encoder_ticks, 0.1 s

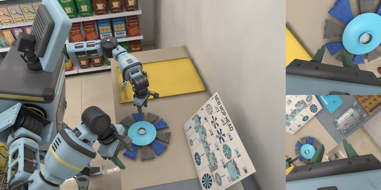R joints 135 73 -89 111 -89 104 -121, 437 -423 357, 32 -14 -94, -39 -92 0, 60. L joints 108 9 -103 75 -86 78 32, 523 15 92, 1 0 -100, -56 -83 -1, 51. Torso joints 478. Base. Camera 507 -802 1073, 2 69 -73, 100 -8 -5
3589,2875,1041,3309,1030,3233,671,60,3278,2151,880,2904,1069,2939,2410,51,478,0,0,2048

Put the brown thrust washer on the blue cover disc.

3589,2875,1040,3309,1030,3233,672,60,3280,2253,878,2955,1064,2938,2307,50,478,0,0,2048
